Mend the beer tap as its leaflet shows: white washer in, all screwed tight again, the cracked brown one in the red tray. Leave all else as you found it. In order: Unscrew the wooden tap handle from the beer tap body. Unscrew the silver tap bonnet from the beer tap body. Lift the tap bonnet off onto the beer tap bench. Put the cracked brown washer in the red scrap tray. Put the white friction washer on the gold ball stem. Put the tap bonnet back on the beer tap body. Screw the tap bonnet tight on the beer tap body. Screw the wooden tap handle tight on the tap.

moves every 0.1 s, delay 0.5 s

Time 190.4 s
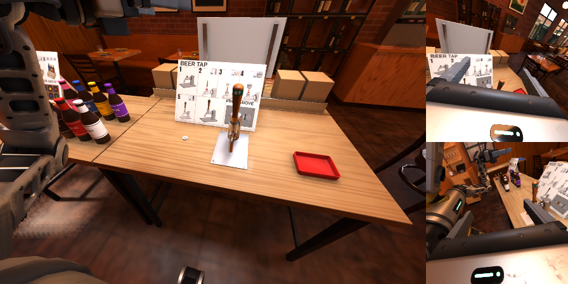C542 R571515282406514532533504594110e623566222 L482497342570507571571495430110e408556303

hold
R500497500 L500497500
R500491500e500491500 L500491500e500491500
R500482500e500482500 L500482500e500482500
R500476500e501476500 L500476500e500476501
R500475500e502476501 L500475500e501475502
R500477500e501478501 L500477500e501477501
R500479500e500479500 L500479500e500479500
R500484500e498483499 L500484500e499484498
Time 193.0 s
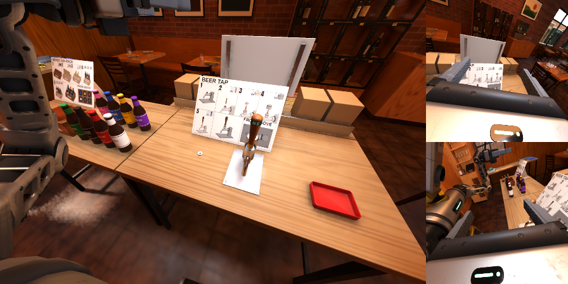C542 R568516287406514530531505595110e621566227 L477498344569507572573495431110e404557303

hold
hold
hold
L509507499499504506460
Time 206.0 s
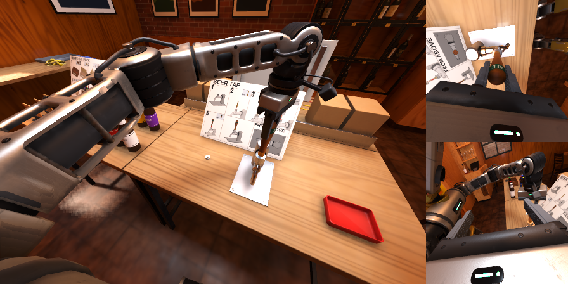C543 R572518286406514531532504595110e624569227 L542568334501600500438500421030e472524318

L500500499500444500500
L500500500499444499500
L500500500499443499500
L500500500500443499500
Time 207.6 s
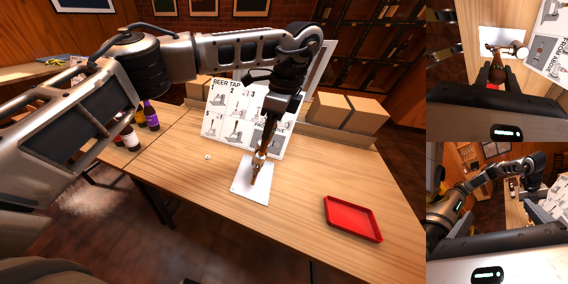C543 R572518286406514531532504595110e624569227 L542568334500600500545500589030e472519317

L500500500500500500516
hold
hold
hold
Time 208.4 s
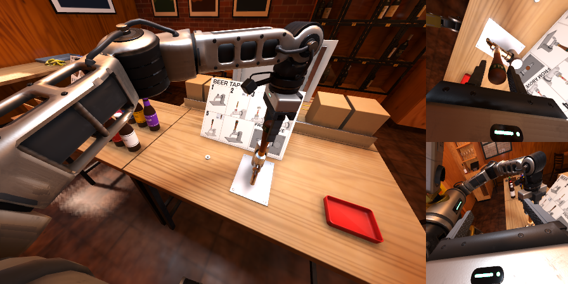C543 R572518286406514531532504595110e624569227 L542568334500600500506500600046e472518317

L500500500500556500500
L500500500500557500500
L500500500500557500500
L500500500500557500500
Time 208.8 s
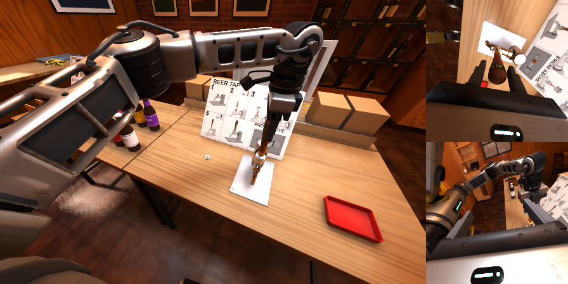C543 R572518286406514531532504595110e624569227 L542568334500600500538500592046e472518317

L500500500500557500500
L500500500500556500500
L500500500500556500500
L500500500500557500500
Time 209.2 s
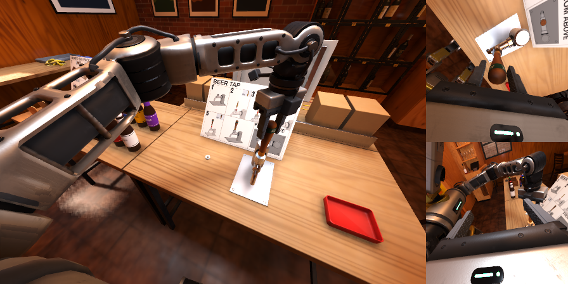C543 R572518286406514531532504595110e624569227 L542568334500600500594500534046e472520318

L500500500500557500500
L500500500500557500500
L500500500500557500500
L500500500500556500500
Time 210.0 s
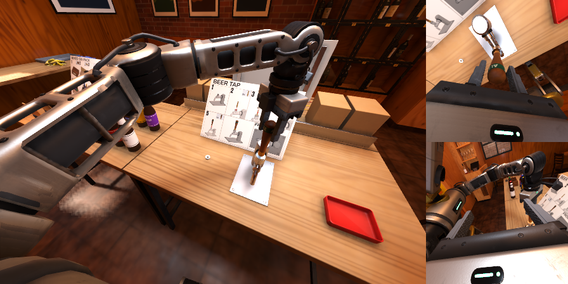C543 R572518286406514531532504595110e624569227 L542568334500600500524500403046e472522318

L500500499500557500500
L500500500500556500500
L500500500500556500500
L500500500500557500500
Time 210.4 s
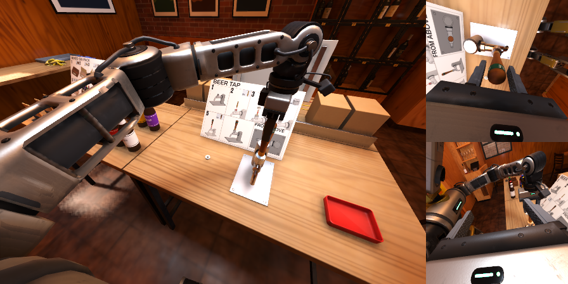C543 R572518286406514531532504595110e624569227 L542568334500600500445500417046e472523318

L500500500500557500500
L500500500500557500500
L500500500500557500500
L500500500500556500500
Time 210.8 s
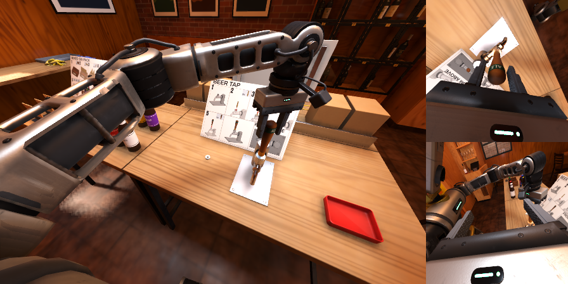C543 R572518286406514531532504595110e624569227 L542568334500600500401500485046e473524318

L500500500500544500500
L500500500500522500500
hold
hold
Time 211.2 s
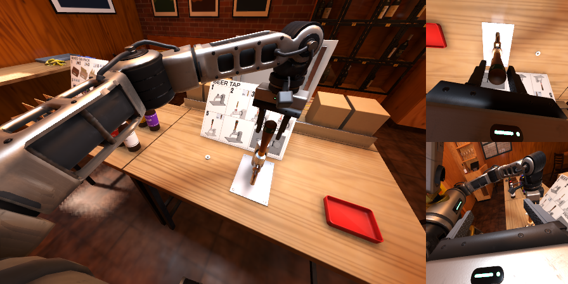C543 R572518286406514531532504595110e624569227 L542568334500600500423500564046e473525318

L500500500500500500460
L500500500500500500460
L500500500500500500460
L500500500500500500490
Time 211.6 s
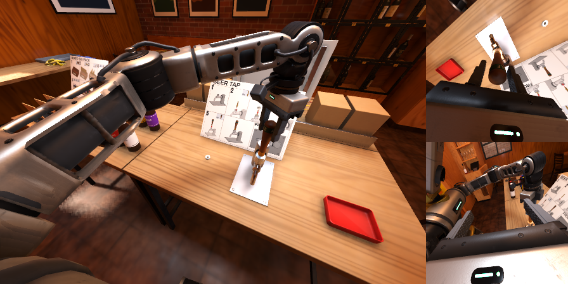C543 R572518286406514531532504595110e624569227 L542568334500600500463500593046e473525318

L500500500500496500490
L500500501500477500490
L500500501500456500500
L500500501501445501500
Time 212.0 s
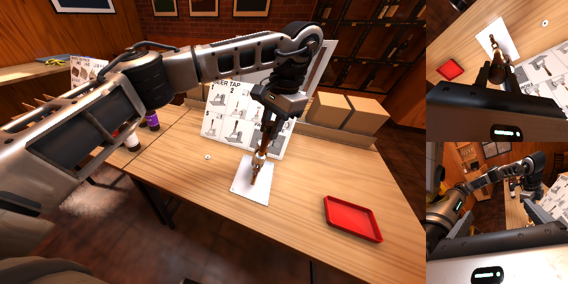C543 R572518286406514531532504595110e624569227 L542568334500600500463500593030e473525318

L500500500501443501500
L499500500500443501500
L499500500500443500500
L499500500500443500500
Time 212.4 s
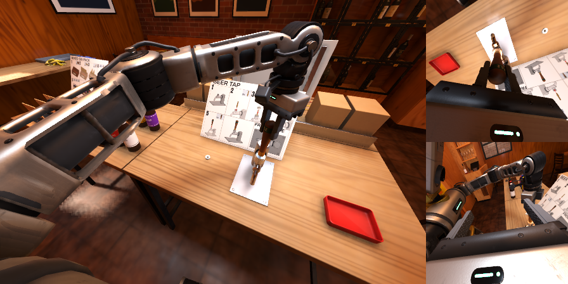C543 R572518286406514531532504595110e624569227 L542568334500600499443501582030e473525318

L499500500500444501500
L499500500500444501500
L500500500500443501500
L500500500500443501500
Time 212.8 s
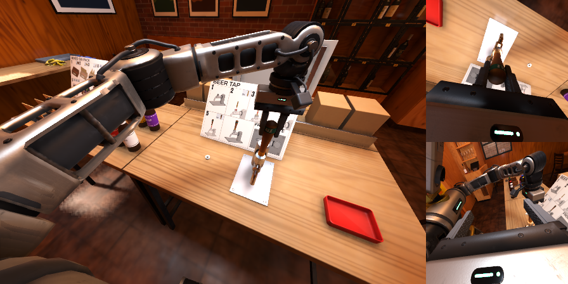C543 R572518286406514531532504595110e624569227 L542568334500600500401500514030e473524318

L500500499499443500500
L499500499500443500500
L500500499500443500500
L500500499499444500500
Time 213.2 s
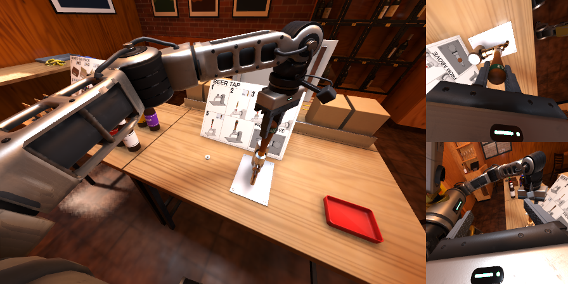C543 R572518286406514531532504595110e624569227 L542567334500600500423500436030e472524318

L500500500499444500500
L500500499499443500500
L500500499499443500500
L500500499500443500500
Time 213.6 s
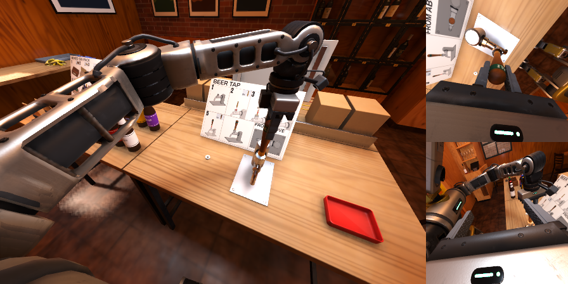C543 R572518286406514531532504595110e624569227 L542567334500600501496501400030e472523318

L500500500500443499500
L500500500500443499500
L501500500500443500500
L501500500500444500500
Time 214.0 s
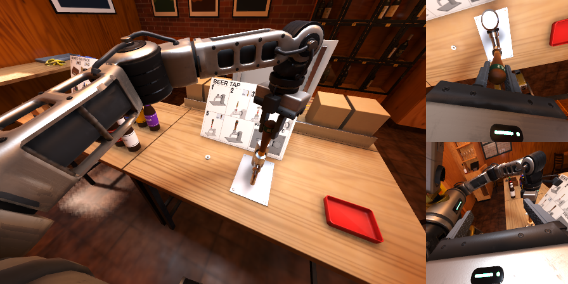C543 R572518286406514531532504595110e624569227 L542567334500600500572500430030e472522318

L500500500500444500500
L500500501500443499500
L500500501500443500500
L500500500500443500500
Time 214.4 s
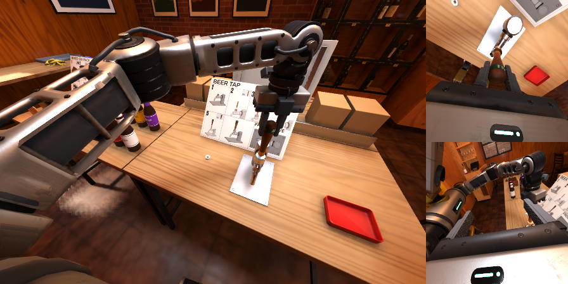C543 R572518286406514531532504595110e624569227 L542567334500600500600500506030e472521318

L500500500501447500500
L500500500501466500500
hold
L500500501500498500500
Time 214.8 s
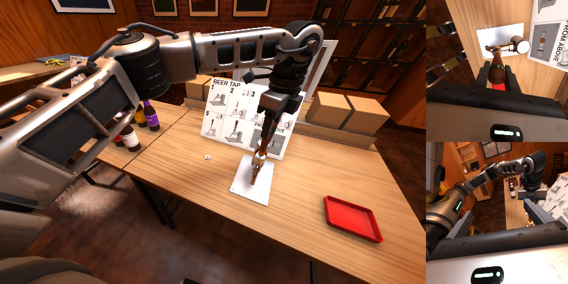C543 R572518286406514531532504595110e624569227 L542567334500600500562500578030e472519318

hold
L500500500500500500516
hold
hold
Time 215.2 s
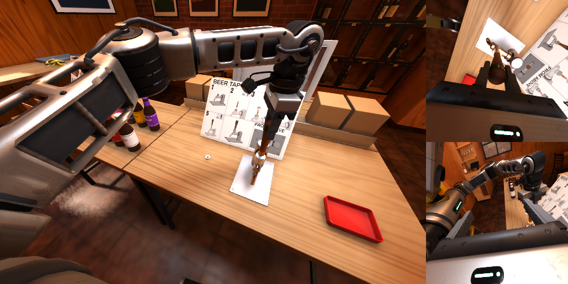C543 R572518286406514531532504595110e624569227 L542567334500600500506500600030e472518317

hold
L500500500500504500500
L500500500500523500500
L500500500500544500500
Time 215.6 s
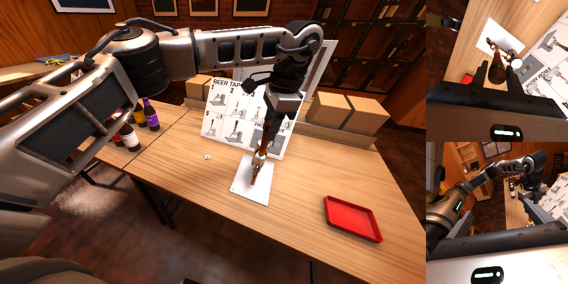C543 R572518286406514531532504595110e624569227 L542567334500600500506500600047e472518317

L500500500500555500500
L500500500500557500500
L500500500500557500500
L500500500500556500500
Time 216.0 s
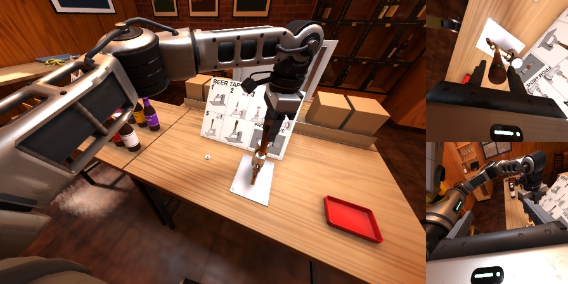C543 R572518286406514531532504595110e624569227 L542567334500600500512500599046e472518317

L500500500500556500500
L500500500500557500500
L500500500500557500500
L500500500500557500500
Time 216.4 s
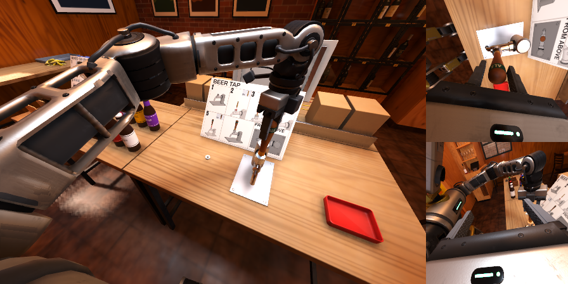C543 R572518286406514531532504595110e624569227 L542567334500600500579500561046e472519318

L500500500500557499500
L500500500500557499500
L500500500500556500500
L500500500500556500500
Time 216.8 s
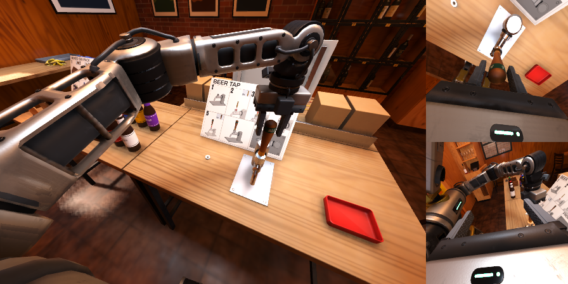C543 R572518286406514531532504595110e624569227 L542567334500600500598500483046e472521318

L500500500500557500500
L500500500500557500500
L500500500500557500500
L500500500500557500500
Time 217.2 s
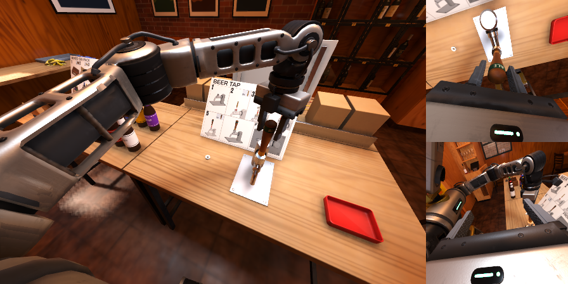C543 R572518286406514531532504595110e624569227 L542567334501600500553499415046e472522318

L500500500500556500500
L500500500500556500500
L500500500500557500500
L500500500500557500500
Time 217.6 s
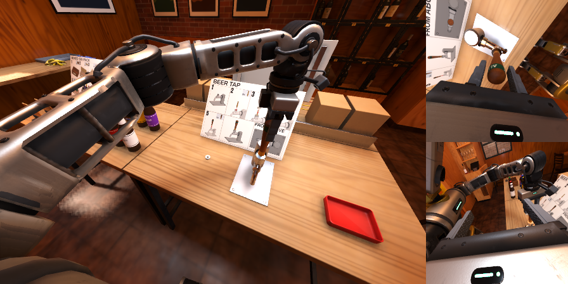C543 R572518286406514531532504595110e624569227 L542567334500600500473500404046e473523318

L500500500500557500500
L500501500500557500500
L500501500500557500500
L500500500500556500500
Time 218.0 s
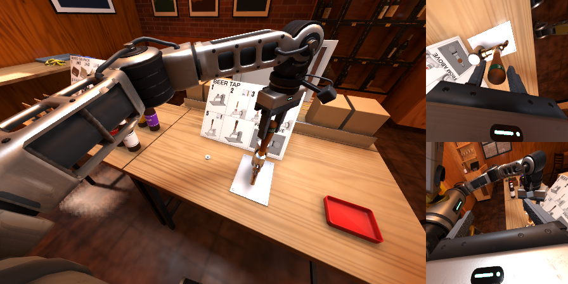C543 R572518286406514531532504595110e624569227 L542567334500600500411500455046e473524318

L500500500500556500500
L500500500500553500500
L500500500500534500500
hold
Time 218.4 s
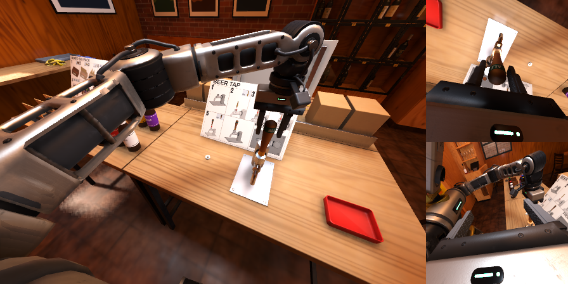C543 R572518286406514531532504595110e624569227 L542567334500600500407500537046e473524318

hold
hold
L500500501500500500460
L500500500500500500460
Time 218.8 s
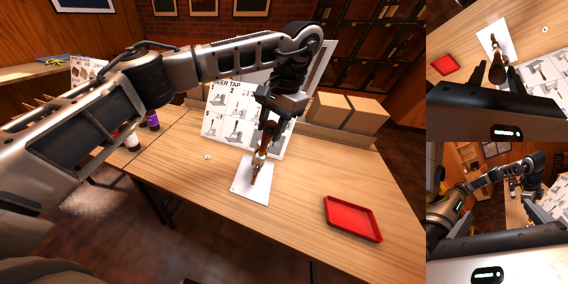C543 R572518286406514531532504595110e624569227 L542567334500600500459500591046e473525318

L500500500500500500462
hold
L500500500500489500500
L500500500500468500500
L500500500500452500500
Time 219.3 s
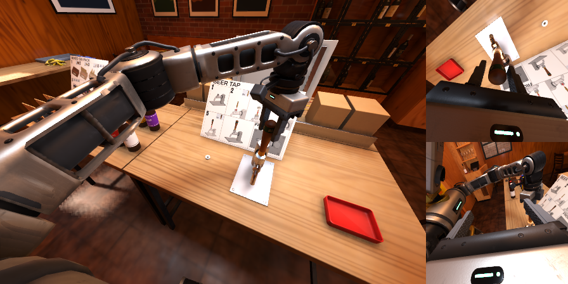C543 R572518286406514531532504595110e624569227 L542567334500600500463500593038e473525318

L500500500500448500500
L500500500500447500500
L500500500500447500500
L500500500500447500500
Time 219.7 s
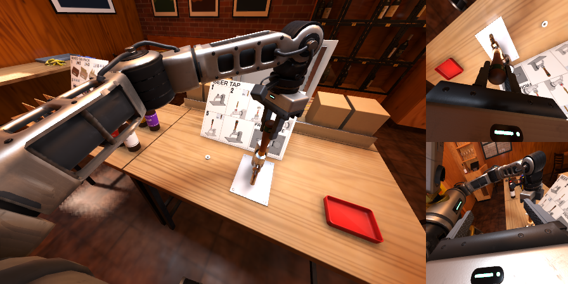C543 R572518286406514531532504595110e624569227 L542567334500600500458500591030e473525318

L500500500500447500500
L500500500500447500500
L500500500500447500500
L500500500500447500500
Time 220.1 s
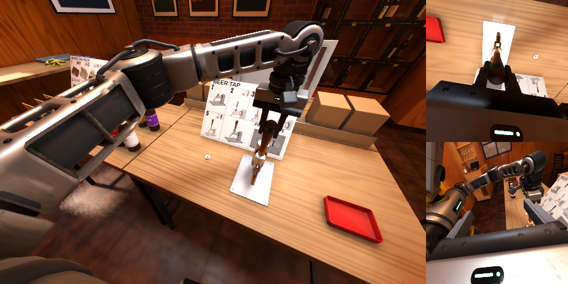C543 R572518286406514531532504595110e624569227 L542567334500600500408500539030e473524318

L500500500500447500500
L500500500500447500500
L500500500500447500500
L500500500500448500500
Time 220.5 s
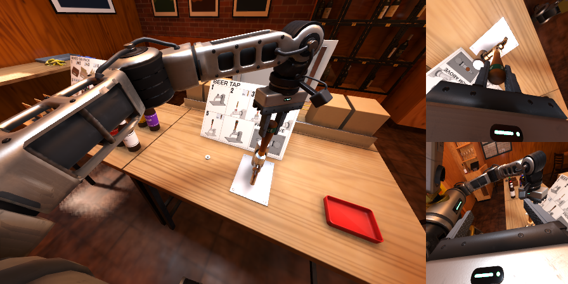C543 R572518286406514531532504595110e624569227 L542567334500600500407500463030e473524318

L500500500500448500500
L500500500500447500500
L500500500500447500500
L500500500500447499500
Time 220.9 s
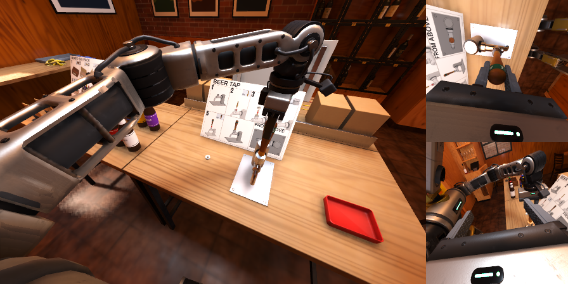C543 R572518286406514531532504595110e624569227 L542567334500600500460500408030e473523318

L500500500500447499500
L500500500500447500500
L500500500500447500500
L500498500500459500500
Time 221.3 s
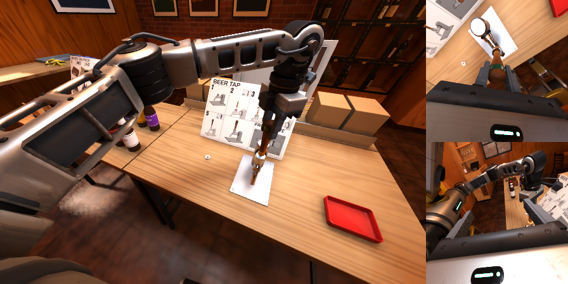C543 R572518286406514531532504595110e624569227 L542567334500600500535500406030e473522318

L500495500500479500500
L500494500
hold
L500498500
